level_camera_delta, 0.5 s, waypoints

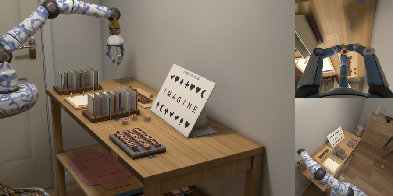R -164 536 2308, 5 100 4, 98 -5 -18, 19, tips 0 -15 145, 17 8 146, -17 8 146. Base. Camera 679, 0 31 95, 100 0 0

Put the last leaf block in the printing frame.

R492473353494429503485t500504499i489497495m511497495 B500500500
